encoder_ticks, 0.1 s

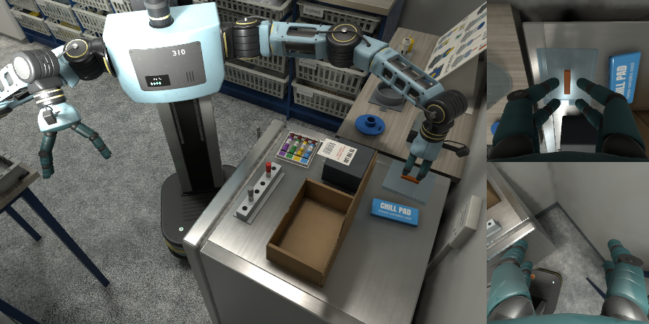R joints 69 67 -35 135 -97 97 -45, 430 -216 246, 56 15 -82, 26 -97 0, 112, tips 19 -66 131, 19 66 131, -19 66 131, -19 -66 131. L joints 108 66 -121 45 -75 85 -64, 466 630 70, 0 0 -100, 77 -64 0, 24, tips 19 20 131, 19 -20 131, -19 -20 131, -19 20 131. Torso joints 647. Base. Camera 1015 113 855, -64 6 -76, 14 99 -5
2833,2811,1653,3587,942,3156,1541,112,19,-66,131,19,66,131,-19,66,131,-19,-66,131,3277,2805,667,2554,1200,3011,1317,24,19,20,131,19,-20,131,-19,-20,131,-19,20,131,647,0,0,2048

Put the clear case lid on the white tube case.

2833,2811,1653,3587,942,3157,1541,112,19,-66,131,19,66,131,-19,66,131,-19,-66,131,3231,2807,670,2555,1216,2970,1314,24,19,20,131,19,-20,131,-19,-20,131,-19,20,131,647,0,0,2048
